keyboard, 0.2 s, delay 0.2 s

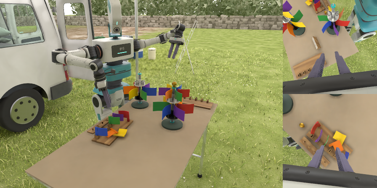R -210 542 1169, 21 98 5, 14 3 -99, 42. L 256 368 1746, -31 91 -28, -68 -1 73, 38. Base. Camera 1527, 0 38 93, 100 1 0

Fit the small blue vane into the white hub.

R> a17 f13 s25 e8 j1
